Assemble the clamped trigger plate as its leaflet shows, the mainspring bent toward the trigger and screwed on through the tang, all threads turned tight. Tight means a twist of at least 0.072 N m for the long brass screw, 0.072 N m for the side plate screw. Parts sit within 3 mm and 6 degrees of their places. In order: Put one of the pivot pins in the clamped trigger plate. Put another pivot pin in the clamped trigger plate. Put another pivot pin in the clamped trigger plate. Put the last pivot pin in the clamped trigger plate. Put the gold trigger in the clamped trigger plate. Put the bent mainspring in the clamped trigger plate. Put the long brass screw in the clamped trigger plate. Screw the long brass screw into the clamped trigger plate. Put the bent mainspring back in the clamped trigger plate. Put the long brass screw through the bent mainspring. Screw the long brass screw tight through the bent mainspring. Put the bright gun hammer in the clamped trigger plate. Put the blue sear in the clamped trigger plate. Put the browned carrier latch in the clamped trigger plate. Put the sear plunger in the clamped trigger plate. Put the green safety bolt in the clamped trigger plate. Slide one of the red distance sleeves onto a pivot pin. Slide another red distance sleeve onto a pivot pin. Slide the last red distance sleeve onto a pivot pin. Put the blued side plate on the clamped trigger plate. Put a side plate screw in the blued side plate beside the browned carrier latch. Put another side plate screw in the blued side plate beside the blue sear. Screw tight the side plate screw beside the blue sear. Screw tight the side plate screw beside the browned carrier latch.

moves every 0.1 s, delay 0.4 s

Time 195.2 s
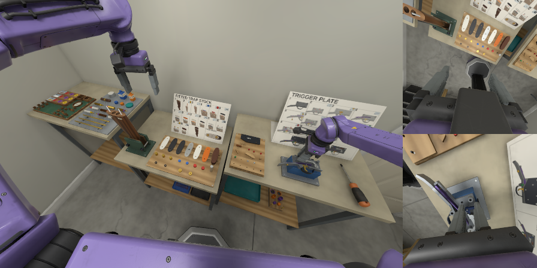C550 R621642336500600500547500588022e627554259 L446568364500600500599500490094e416516286

hold
R499499500
R500494500
R498488501500501500500
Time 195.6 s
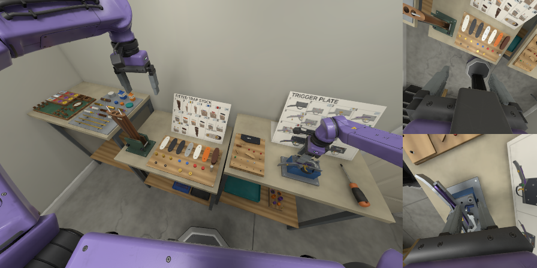C550 R621643336500600500547500588039e627554260 L446569364500600500599500490094e416516286

R488484505500508500500
R474483511501518500500
R456489520500530500500
R443497526500540500505
R434506530500546500500
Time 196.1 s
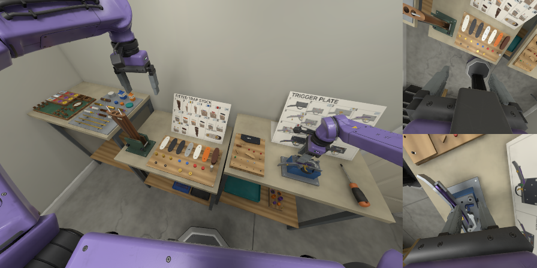C550 R620640337500600500549500587039e626553259 L446568364500600500599500490094e416516286

R431511532500548500500
R430514532501549500500
R430516532501549501500
R431519531501549501500
